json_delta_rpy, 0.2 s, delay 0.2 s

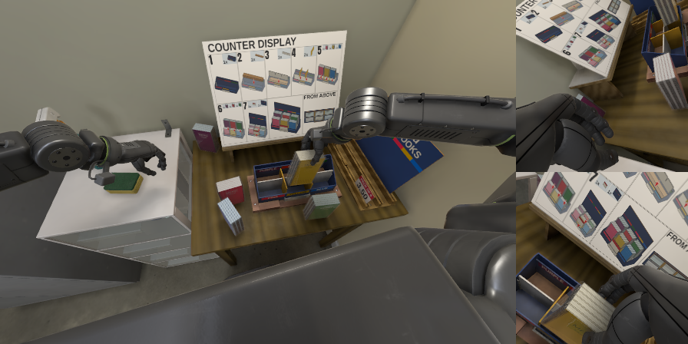R 388 -243 186, -20 14 -97, 97 -6 -21, 34, tips 12 16 104, 20 63 105, 5 63 105, -9 36 47, -18 35 43. L 462 179 179, 0 0 -100, -64 77 0, 13, tips 13 -27 105, 20 -52 106, 5 -52 105, -8 -34 55, -18 -32 50. Base. Head -15 57. Camera 121 -19 592, 53 -14 -84, -26 -97 0

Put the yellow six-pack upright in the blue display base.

{"right": {"position": {"x": -0.1, "y": 0.2, "z": -5.3}, "grip": 0.23}}
